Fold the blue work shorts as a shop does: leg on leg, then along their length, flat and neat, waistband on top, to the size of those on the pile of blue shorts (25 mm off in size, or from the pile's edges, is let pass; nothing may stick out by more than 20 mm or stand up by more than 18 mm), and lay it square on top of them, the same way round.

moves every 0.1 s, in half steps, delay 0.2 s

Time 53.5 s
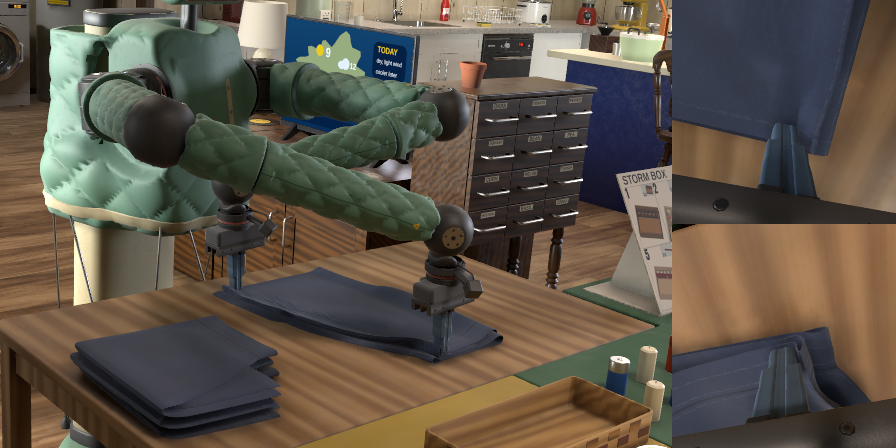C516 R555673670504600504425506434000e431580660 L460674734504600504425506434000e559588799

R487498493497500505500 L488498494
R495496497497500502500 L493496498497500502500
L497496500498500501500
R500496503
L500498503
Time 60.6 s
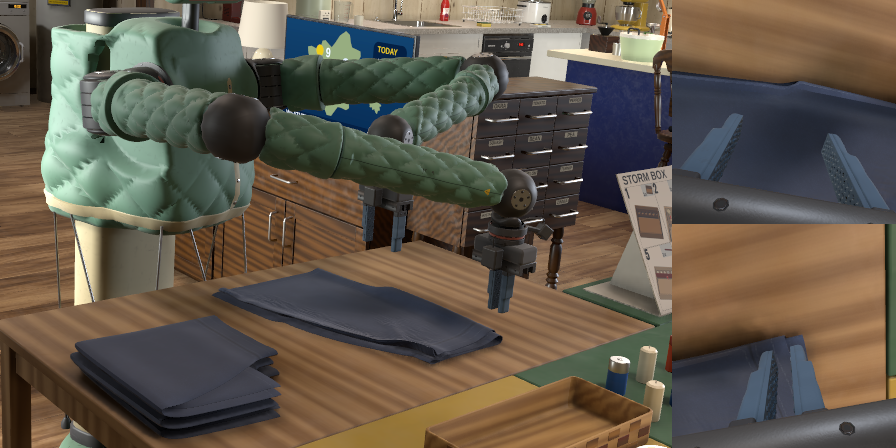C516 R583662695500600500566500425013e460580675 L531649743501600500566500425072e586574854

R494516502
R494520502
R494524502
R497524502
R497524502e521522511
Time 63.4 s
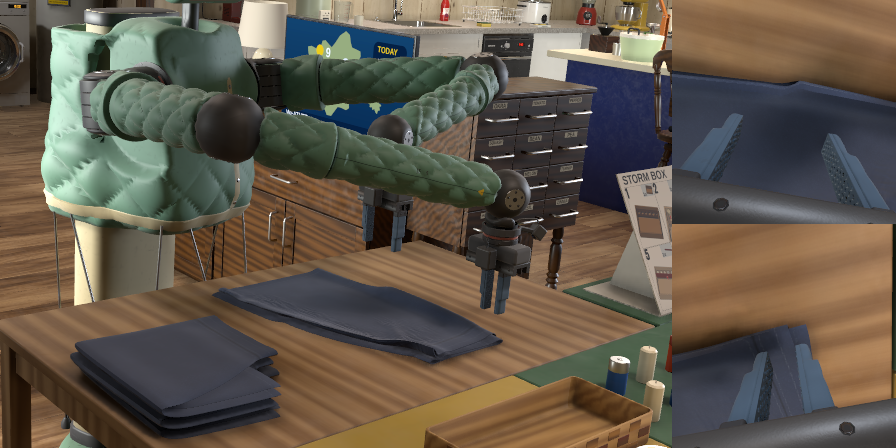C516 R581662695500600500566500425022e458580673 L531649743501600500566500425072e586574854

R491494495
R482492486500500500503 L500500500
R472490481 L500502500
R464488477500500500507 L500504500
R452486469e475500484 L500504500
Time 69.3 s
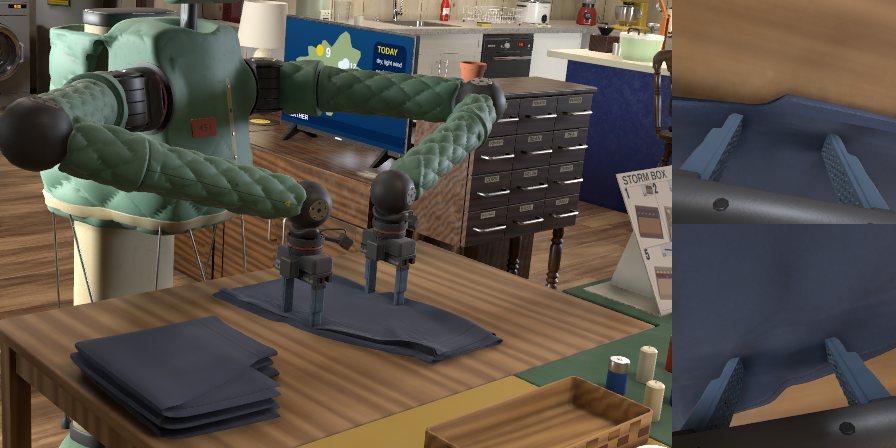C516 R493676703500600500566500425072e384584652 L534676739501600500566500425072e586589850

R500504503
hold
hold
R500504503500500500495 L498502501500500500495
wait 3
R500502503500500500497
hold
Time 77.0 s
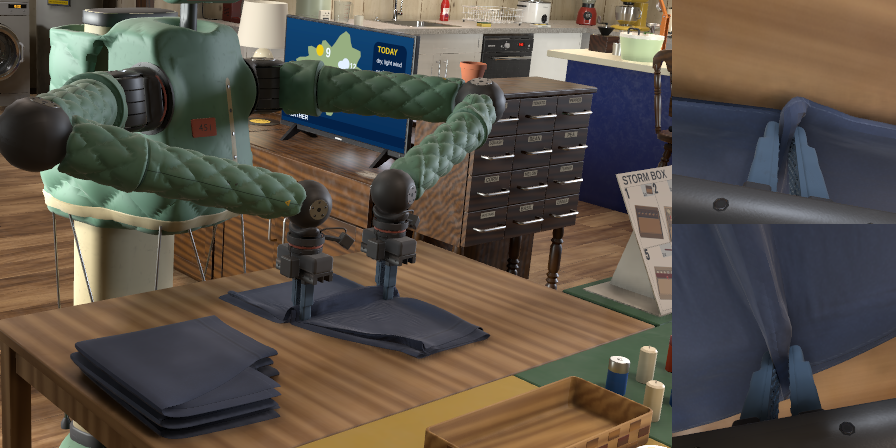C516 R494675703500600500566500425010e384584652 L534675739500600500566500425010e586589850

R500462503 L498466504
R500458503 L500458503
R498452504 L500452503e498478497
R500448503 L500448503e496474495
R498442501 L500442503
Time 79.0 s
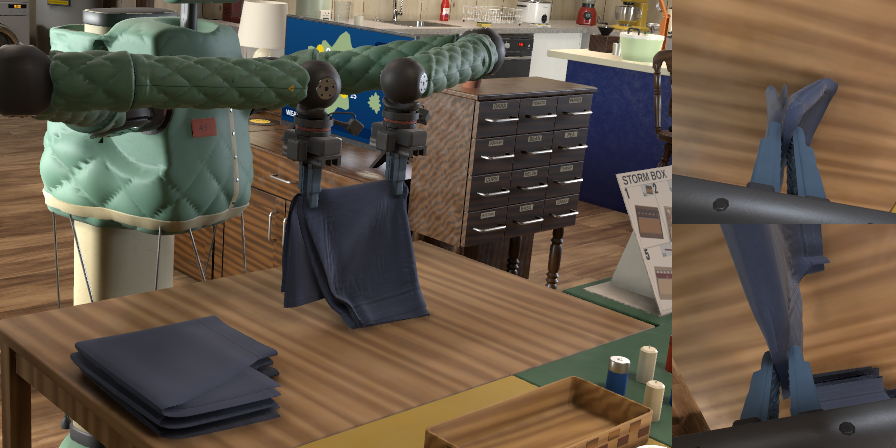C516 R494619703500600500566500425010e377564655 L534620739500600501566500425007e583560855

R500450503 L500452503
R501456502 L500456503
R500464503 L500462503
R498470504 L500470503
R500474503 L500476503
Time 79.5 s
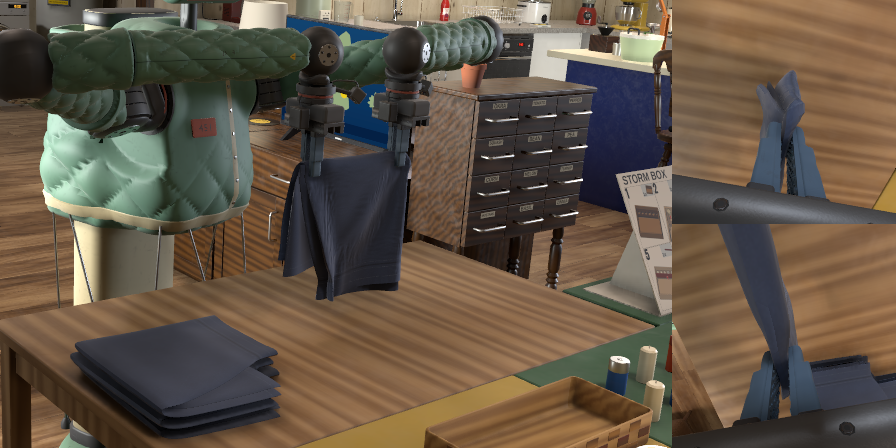C516 R494606703500600500566500425010e377558657 L534606739500600500566500425007e581553856

R500480503 L500480503
R500488503 L500486503
hold
hold
hold
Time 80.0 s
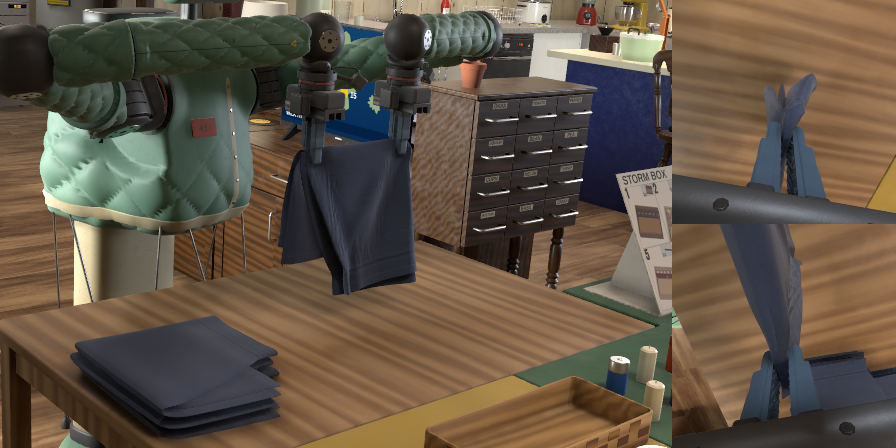C516 R494601703500600500566500425010e377557657 L534601738500600501566501425007e581551856

hold
hold
hold
hold
hold
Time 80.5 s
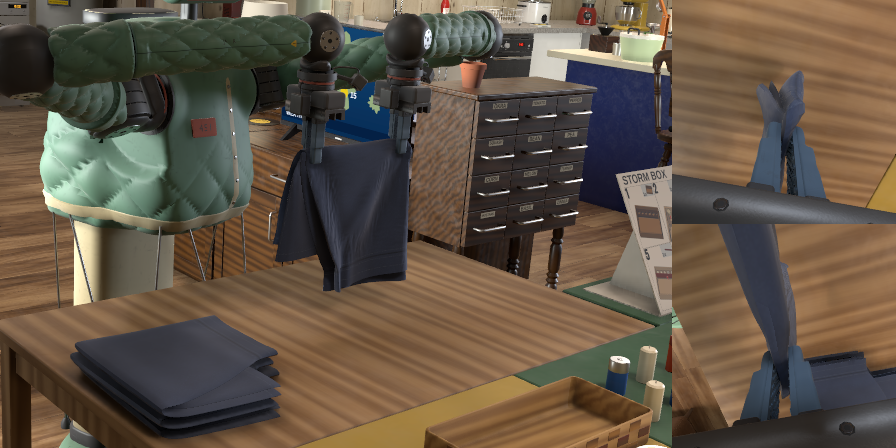C516 R494601703500600500566500425010e377557657 L534601738500600501566501425007e581551856

hold
hold
hold
hold
hold
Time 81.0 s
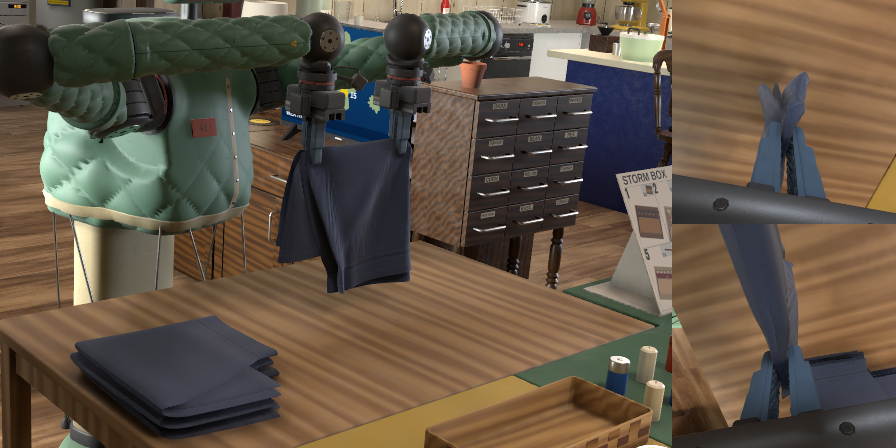C516 R494601703500600500566500425010e377557657 L534601738500600501566500425007e581551856

hold
hold
hold
hold
hold
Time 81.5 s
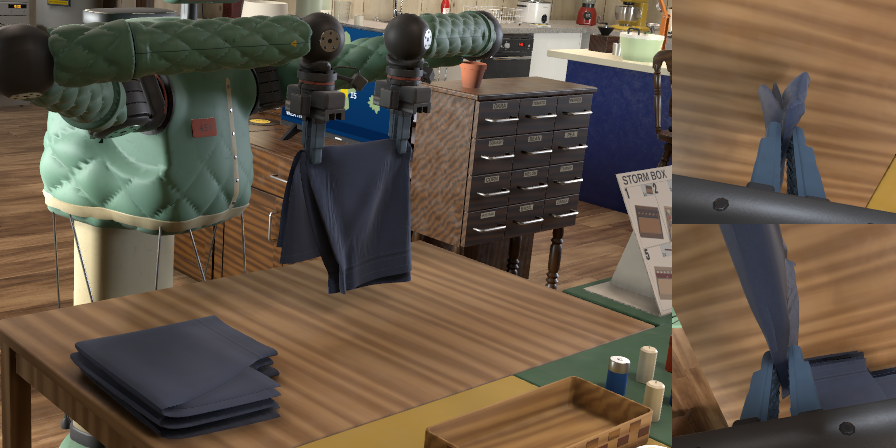C516 R494601703500600500566500425010e377557657 L534601738500600501566500425007e581551856

hold
hold
hold
hold
hold
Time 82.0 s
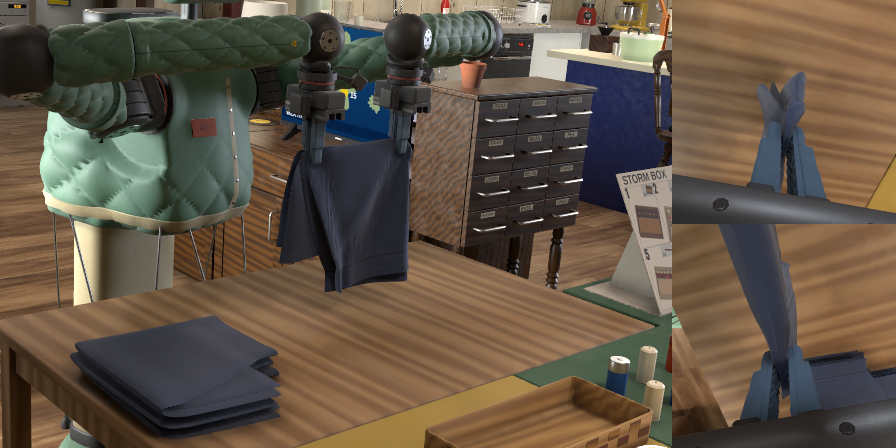C516 R494601703500600500566500425010e377557657 L534601738500600501566500425007e581551856

hold
hold
hold
hold
hold
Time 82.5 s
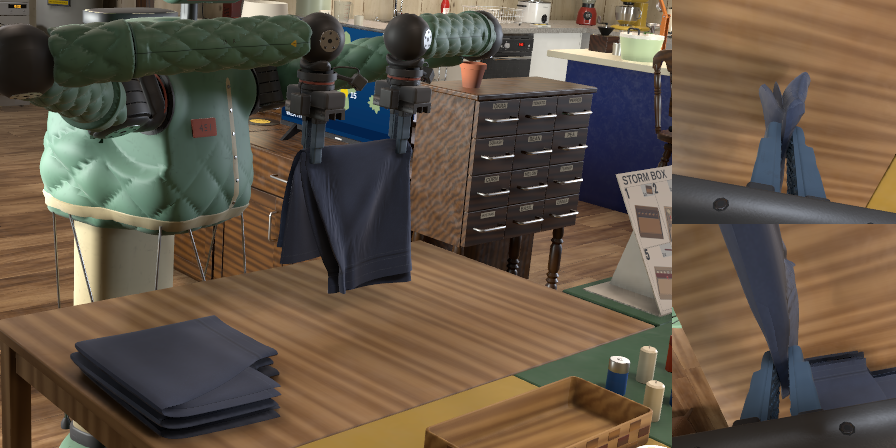C516 R494601703500600500566500425010e377557657 L534601738500600501566500425007e581551856

hold
hold
hold
hold
hold
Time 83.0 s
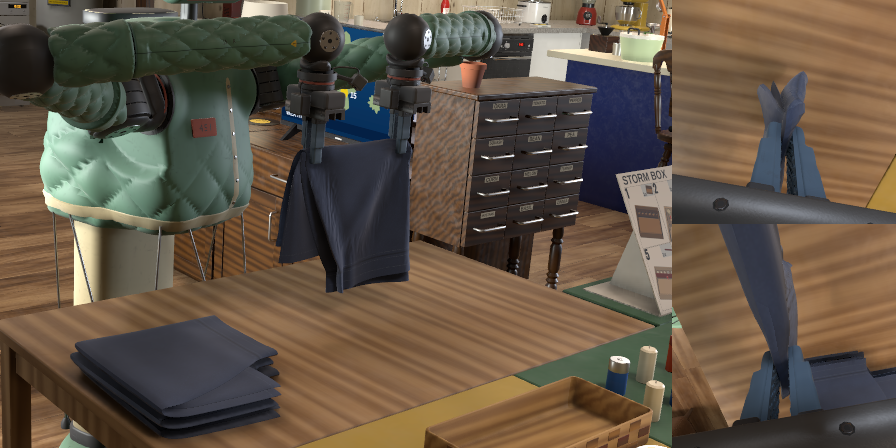C516 R494601703500600500566500425010e377557657 L534601738500600501566500425007e581551856

hold
hold
hold
hold
hold
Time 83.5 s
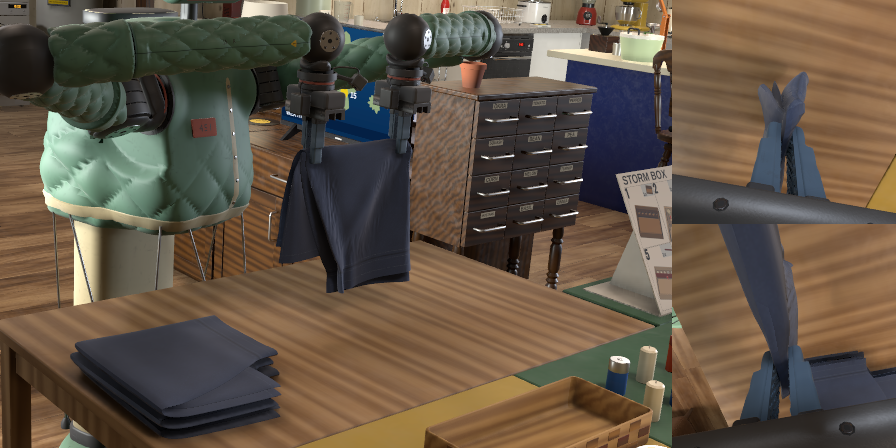C516 R494601703500600500566500425010e377557657 L534601738500600501566500425007e581551856

hold
hold
hold
hold
R504494502500498500500 L501496504500498500500
R507494499500496500500 L502496506500494500500
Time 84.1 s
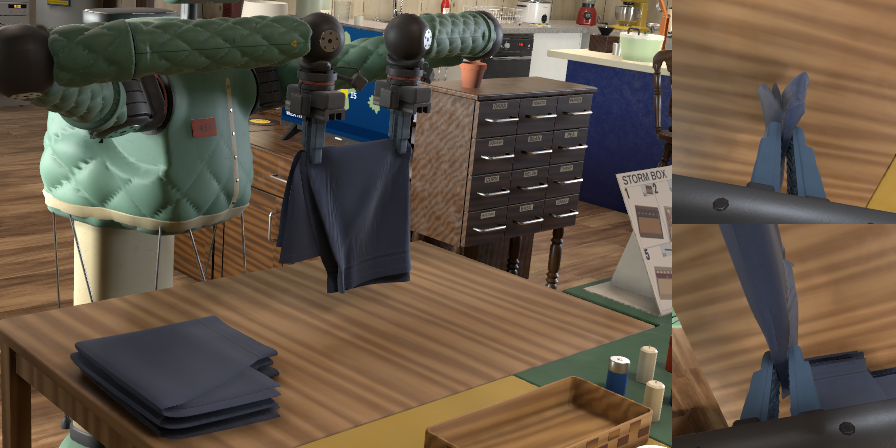C516 R494601703500600500566500425010e377557657 L534601738500600501566500425007e581551856

R512496499500494500500 L505496506499494498500
R513496497500492500500 L506496508499492498500
R516496495500490500500e520496500 L506496508500492500500
R519496495499490498500 L505496509500490500500
R522494496499490498500 L506496508500490500500
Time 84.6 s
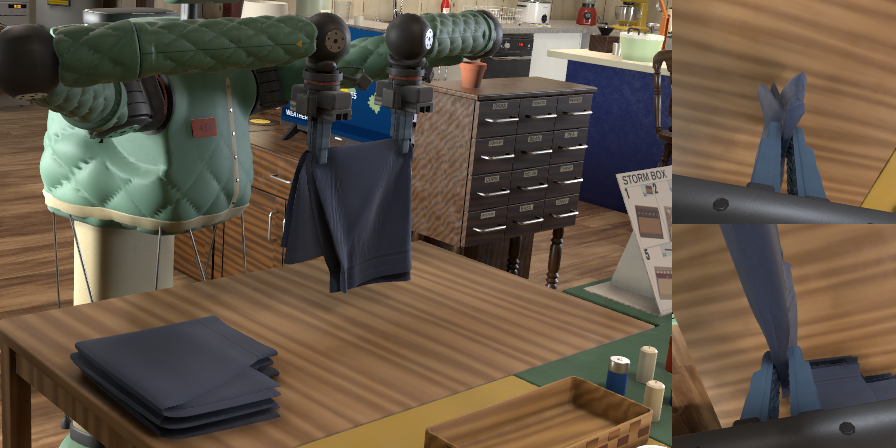C516 R497601702500600501570501428010e379557657 L536601739500600500570500428007e581551857

R523494494500488500500 L507494509500488500500e500500500
R528496493498486501500 L509494511500486500500e500498503
R529496492500486500500 L510496510500486500500e502502506
R533494494500486500500 L511496511500484500500
R535494493499484498497 L511494511500484500500
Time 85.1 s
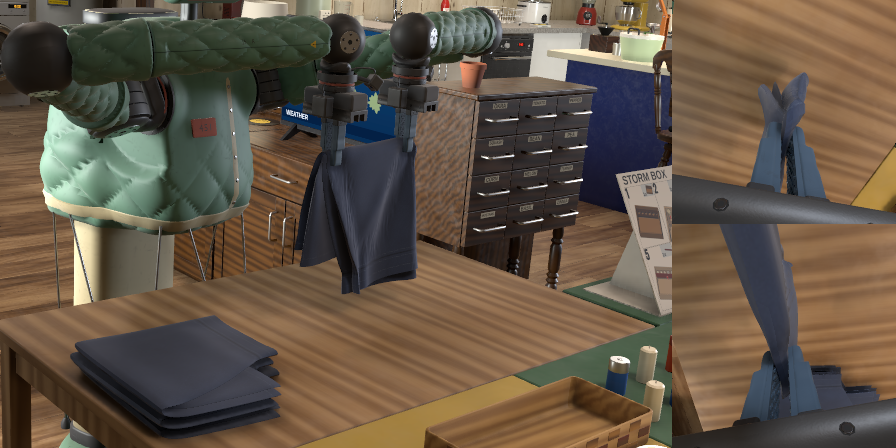C516 R504600699500600500578501437010e386556657 L538600741500600501578500437007e581549860

R539494495499482498500 L513494513499482498500
R541494494500482500500 L513494513499482498500
R546494494498480501500e554496504 L513494513500480500500
R549494495499478498500e555496505 L514494514500478500500
R553494496499478498500e559498507 L515494516500478500500
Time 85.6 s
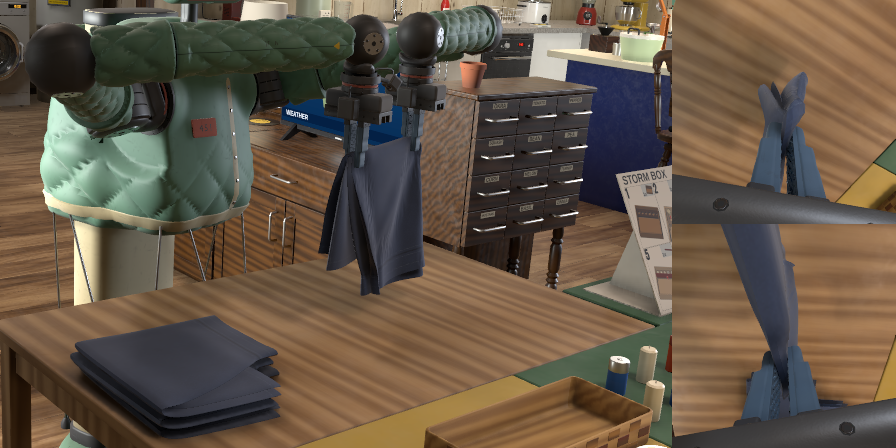C516 R514600697500600501586501449009e393555658 L541600743500600500586500449007e581548863

R556494497500476500500e565502508 L515494516500476500500
R560494499500474500500e569504510 L517494515500474500500
R564494501499474498500e573504512 L518494516500474500500
R566494504499474498500e575502515 L519494518500474500500
R566492507499474498500 L519492518499474498500
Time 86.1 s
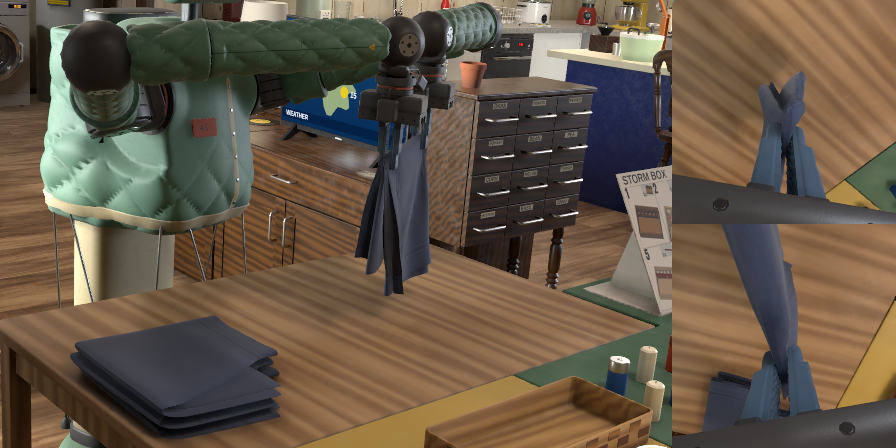C516 R529600695500600501595501470009e407554660 L546599746500600501595500470007e581547867

R566494509499474498500 L516494518499474498500
R566494509500474500500 L516494518500472500500
R568494512500472500500 L518494516500472500500
R568494515499474498500e578506525 L518496516500474500500
R566494517499474498500e578504528 L518494516500474500500
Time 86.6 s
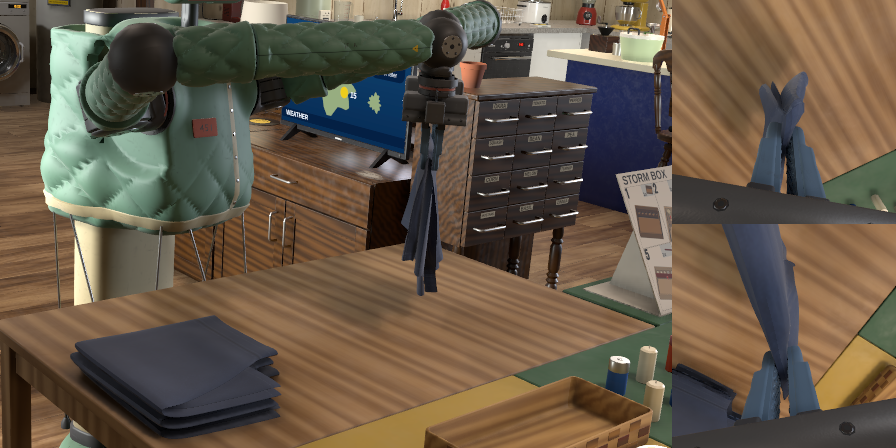C516 R548599696499600501600501494009e424554664 L551599750500600500600500494007e582546872

R567492521499472498500e580506531 L519494518500474500500
R567494524499472498500e580508534 L519494518500474500500
R565494525499474498500 L516494518500474500500
R563494525500476500500 L515492516499474498500
R560494524500476500500 L515494513499476498500
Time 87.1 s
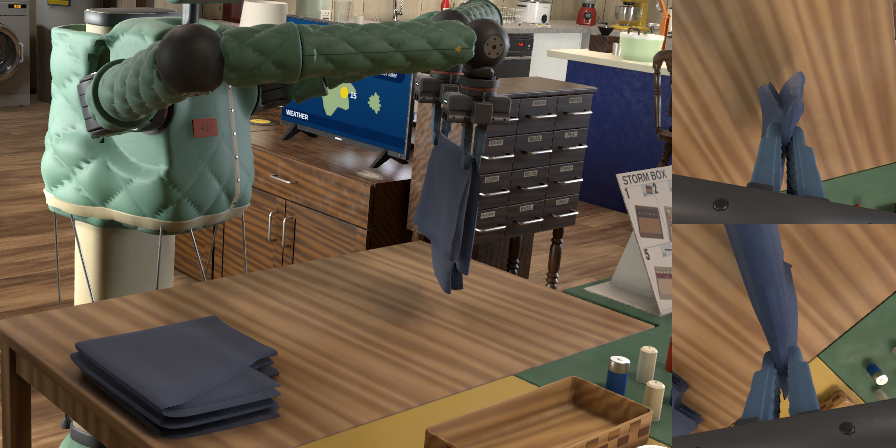C516 R568598702500600500598500521008e445553672 L557598754500600500598500521007e582545878

R555494525499476498500 L515494513500476500500e501500504
R552494528499478498500 L513494513500478500500e500498503
R548494529499480498500 L510494513500480500500
R545496525499480498500 L510494513500480500500
R541496523499482498500e558510538 L510494510500480500500
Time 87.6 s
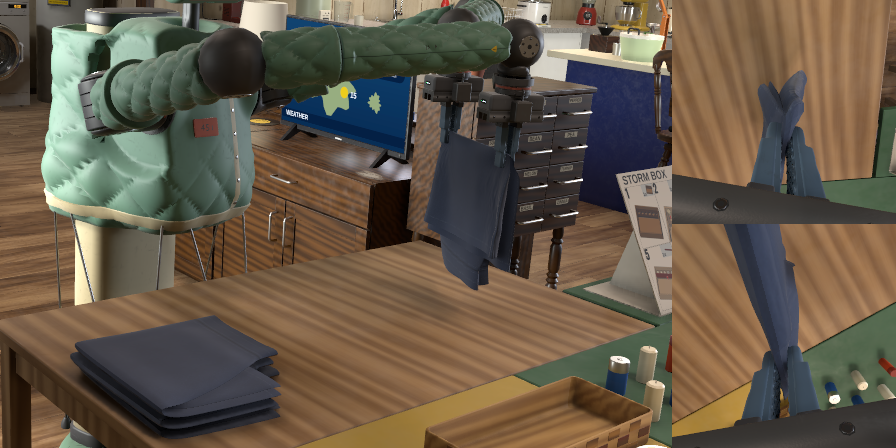C516 R582598708500600500592500539008e457554679 L561598757500600500592500539007e581543882

R539496523500482500500e555506541 L509494508500482500500
R534492524500482500500 L509496508500484500500
R530494522499486498500 L509494508500486500500
R529496521500486497500 L506494508502486499500
R525496519502486499500 L505496506502488499500
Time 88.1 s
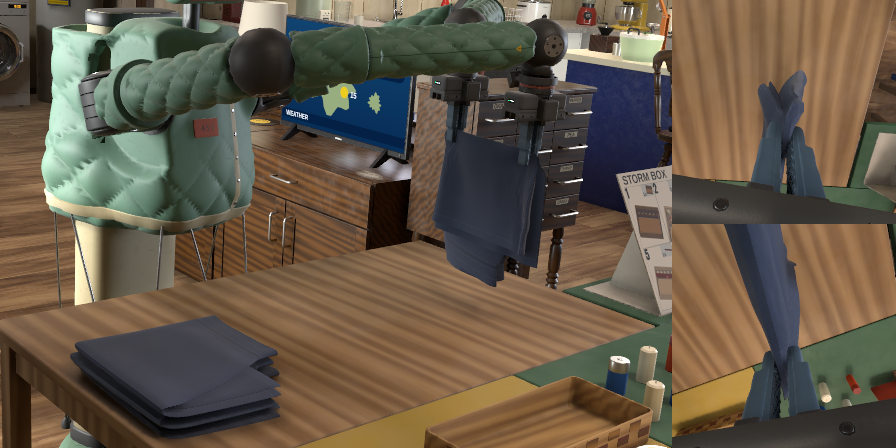C516 R593597714499600500584501554008e468554687 L564597760500600500584500554007e581543885

R521494517500488500500 L504496505500490500500
R519494518499490498500 L504496505500490500500
R517496515499492498500 L502494506500490500500
R513496513500492500500 L501494504500492500500
R510496510500494500500 L501494502500494500500
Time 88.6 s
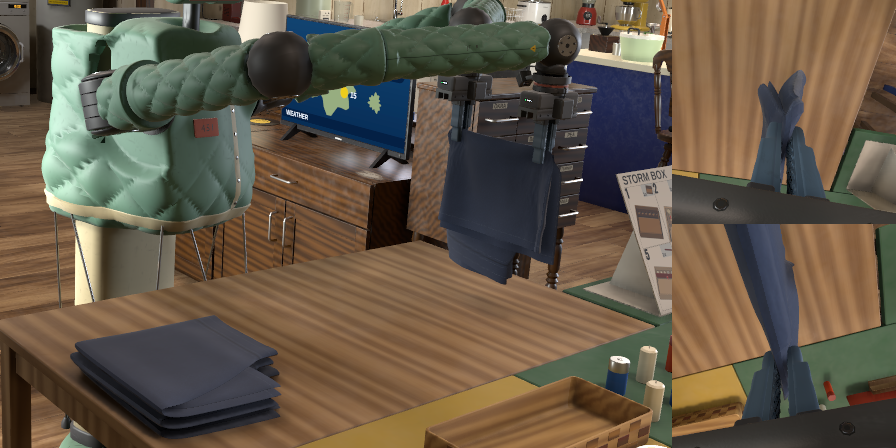C516 R601597720500600500578500563008e476556694 L567597762500600500578500563007e581542887

R508496507500494500500 L501496502500494500500
R502496503
hold
hold
hold
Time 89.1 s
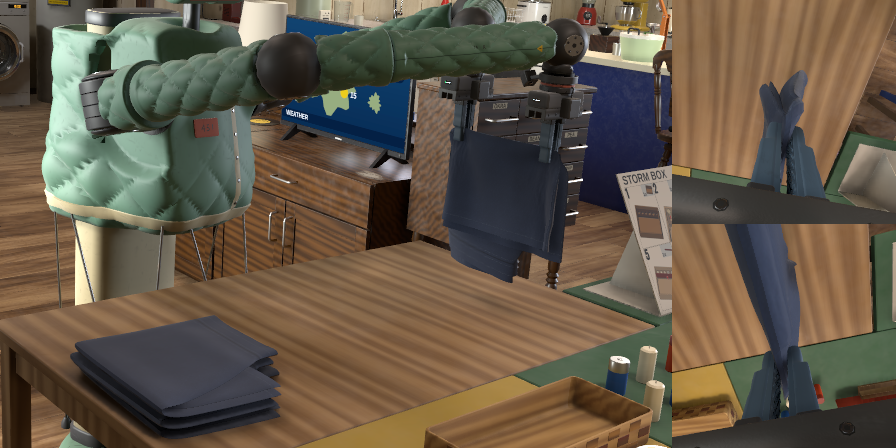C516 R603597722499600500575501566008e479556696 L568597762500600500575500566007e581542888

hold
R494496499e514506512 L494496499
R493496498 L493496498
hold
hold
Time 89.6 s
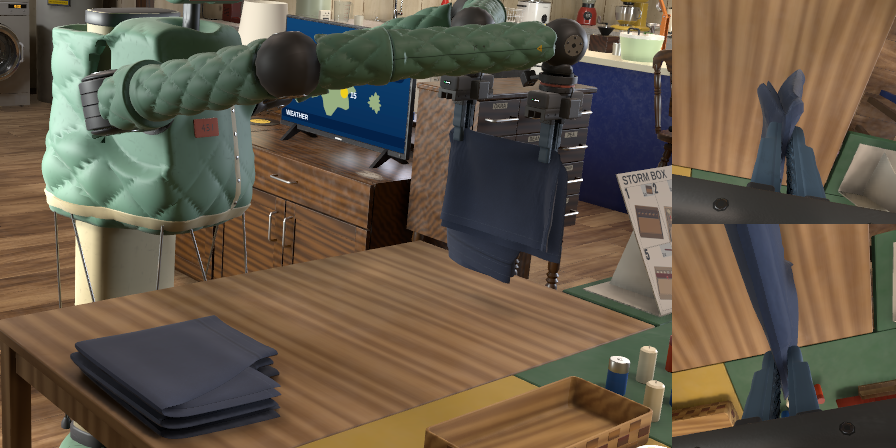C516 R603597721499600500575501566008e479556696 L567597762500600500575500566007e581542888

hold
R497496500
hold
hold
E498500
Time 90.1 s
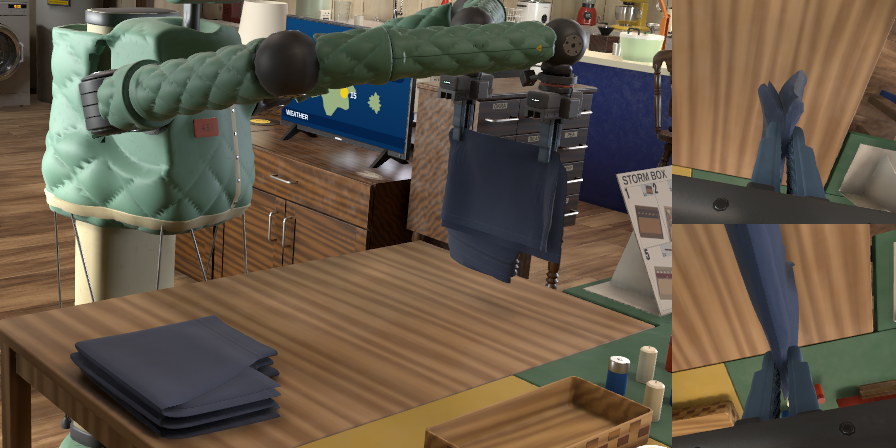C516 R603597721500600500575501566008e478555696 L567597762500600500575500566007e581542888

E484504
E458510
E425518
E393525
E369530
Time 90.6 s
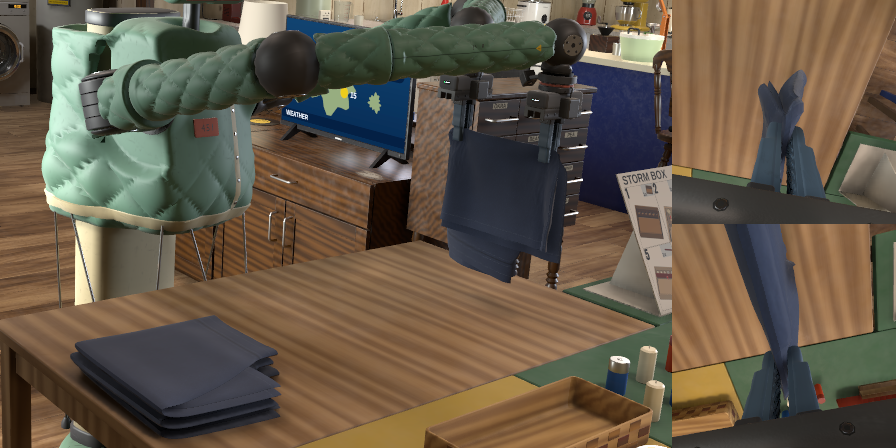C516 R603597721500600500575501566008e478555696 L567597762500600500575500566007e581542888

E354534
E353534
E365532
R496496499500500498500 E388526
E420519
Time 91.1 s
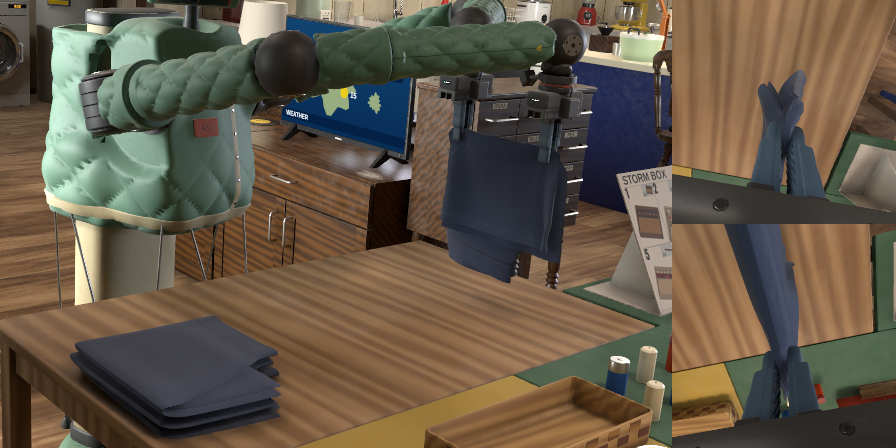C516 R603597721500600500575500566008e478555696 L567597762500600500575500566007e581542888

hold
hold
hold
hold
hold
